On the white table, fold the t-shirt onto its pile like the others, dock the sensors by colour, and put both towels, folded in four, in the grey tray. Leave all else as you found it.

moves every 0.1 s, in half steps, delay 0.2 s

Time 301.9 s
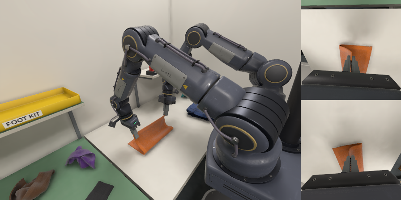C524 R515615448486595473568490428002e557499425 L471616399522598501432514572003e495500360

R477534519496500495500 L480530516494500496500
R479536518 L484534514494500496500
R482536515499500496500e480558510 L485534512493500494500
R485534512499500496500e483554506 L489530511
R490524508499500496500 L492520507497500497500
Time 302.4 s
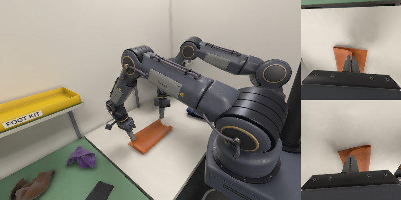C524 R509624453490595470568484428002e552513428 L466624403527596496433522571003e492514365

R495516504 L497512503
L500506500
hold
R502498499
hold
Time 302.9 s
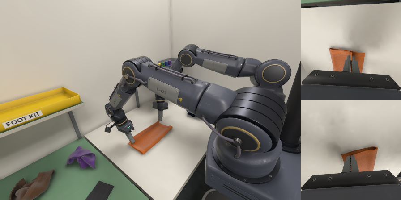C524 R507628455492595469567483428002e550518429 L465627404529596494433524571003e491519366

hold
L502498499499500498500
hold
hold
R500500500 L500500500497500499500
R499504503497500499500 L498504501497500497500
